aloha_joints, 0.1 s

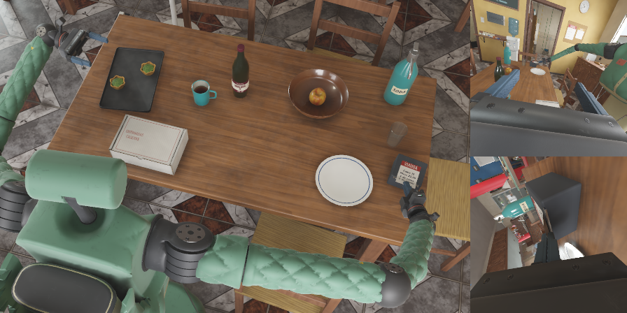R joints 58 84 -101 70 39 39 -35, 689 -884 89, 91 28 -31, -34 6 -94, 0. L joints 33 47 -14 97 -40 82 -64, 735 327 430, -12 -99 0, -99 12 1, 110. Torso joints 741. Base. Camera -309 -484 1809, 48 13 -87, 27 -96 0
[0.572, 0.827, -0.248, 1.686, -0.694, 1.423, -1.115, 1.00, 1.014, 1.471, -1.759, 1.215, 0.688, 0.679, -0.617, 0.00, 0.741, 0.000, 0.000, 0.000]

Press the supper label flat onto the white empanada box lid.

[0.562, 0.842, -0.257, 1.706, -0.718, 1.412, -1.110, 1.00, 1.015, 1.478, -1.758, 1.225, 0.685, 0.676, -0.618, 0.00, 0.742, 0.000, 0.000, 0.000]
